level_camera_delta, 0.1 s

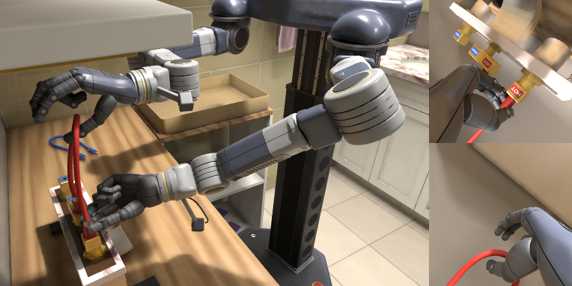R -250 241 471, -69 57 -45, -48 -82 -31, 43, tips 15 18 124, 24 76 125, 6 76 125, -10 41 62, -21 39 58. L -224 425 446, -65 -2 -76, 73 -29 -62, 7, tips 20 -33 124, 23 -58 127, 6 -51 125, -10 -42 56, -22 -41 51. Base. Camera 1432, 0 50 86, 100 0 0

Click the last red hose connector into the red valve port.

R499500499500500500503t499498500i499502500m501500500r500500502l500500501 L504521496504500499493t503451470i494530485m497523484r500500500l500500500
